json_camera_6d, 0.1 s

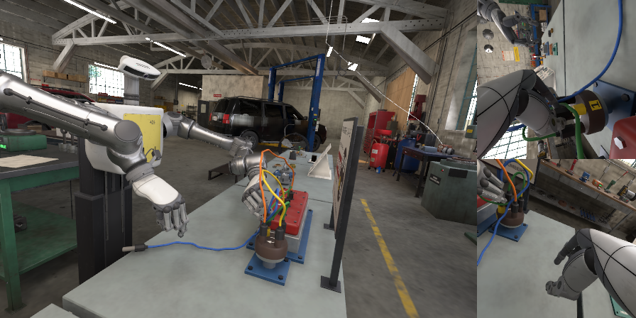R -168 177 596, 2 94 35, 86 16 -48, 22, tips 14 24 134, 17 78 135, 7 47 80, -11 43 71. L 88 184 736, 50 74 -44, 70 -5 72, 8, tips 16 -32 134, 17 -65 135, 7 -49 68, -11 -47 60. Base. Camera 461, 8 -98 -18
{"right": {"position": [-0.168, 0.177, 0.596], "rotation": [0.509, -0.314, 0.801, 0.860, 0.161, -0.484], "gripper": 0.022, "thumb": [0.014, 0.024, 0.134], "index": [0.017, 0.078, 0.135], "middle": [0.007, 0.047, 0.080], "ring": [-0.011, 0.043, 0.071]}, "left": {"position": [0.088, 0.184, 0.736], "rotation": [-0.509, 0.669, 0.542, 0.697, -0.049, 0.715], "gripper": 0.008, "thumb": [0.016, -0.032, 0.134], "index": [0.017, -0.065, 0.135], "middle": [0.007, -0.049, 0.068], "ring": [-0.011, -0.047, 0.060]}, "base": [0.000, 0.000, 0.000]}

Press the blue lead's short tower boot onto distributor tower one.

{"right": {"position": [-0.168, 0.178, 0.596], "rotation": [0.509, -0.314, 0.802, 0.860, 0.161, -0.483], "gripper": 0.022, "thumb": [0.015, 0.024, 0.134], "index": [0.017, 0.077, 0.135], "middle": [0.006, 0.047, 0.079], "ring": [-0.011, 0.043, 0.071]}, "left": {"position": [0.088, 0.194, 0.738], "rotation": [-0.512, 0.665, 0.544, 0.697, -0.049, 0.716], "gripper": 0.000, "thumb": [0.018, -0.056, 0.126], "index": [0.021, -0.044, 0.127], "middle": [0.007, -0.049, 0.068], "ring": [-0.011, -0.047, 0.060]}, "base": [0.000, 0.000, 0.000]}
